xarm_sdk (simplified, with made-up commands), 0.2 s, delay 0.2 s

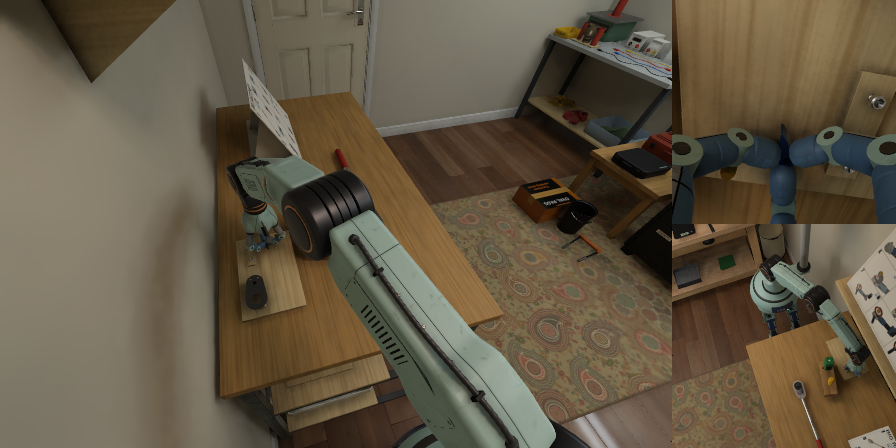R 621 243 18, 1 0 -100, 32 95 1, 8, tips 0 -11 132, 11 7 133, -10 5 132. Base. Head -16 48. Camera 46 189 702, 64 -18 -74, -27 -96 0
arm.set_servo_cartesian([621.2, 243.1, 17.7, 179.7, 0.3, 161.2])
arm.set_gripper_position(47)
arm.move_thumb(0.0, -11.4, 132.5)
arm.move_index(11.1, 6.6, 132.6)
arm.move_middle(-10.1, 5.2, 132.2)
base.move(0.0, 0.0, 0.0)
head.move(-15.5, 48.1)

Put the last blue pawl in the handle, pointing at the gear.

arm.set_servo_cartesian([613.4, 240.1, 68.7, 180.2, -0.1, 161.2])
arm.set_gripper_position(0)
arm.move_thumb(0.0, -9.3, 130.8)
arm.move_index(8.1, 4.5, 130.4)
arm.move_middle(-7.5, 4.5, 130.4)
